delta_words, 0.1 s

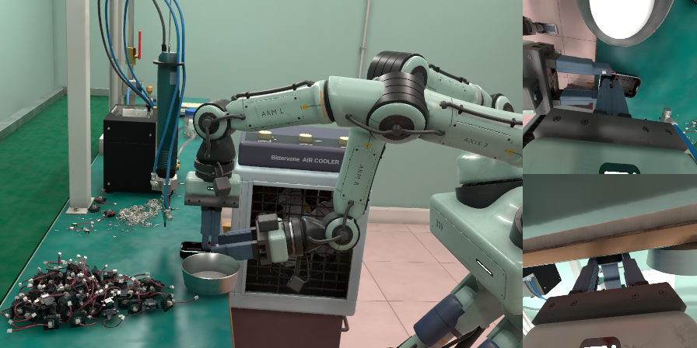R -46 433 970, -98 20 -4, 4 0 -100, 43. L -62 421 971, 0 100 0, -100 0 -5, 4. Camera 451, 2 28 96, 100 -7 0

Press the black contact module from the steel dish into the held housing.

R down 1 tipaway 0 close 4 L down 2 near 1 open 1
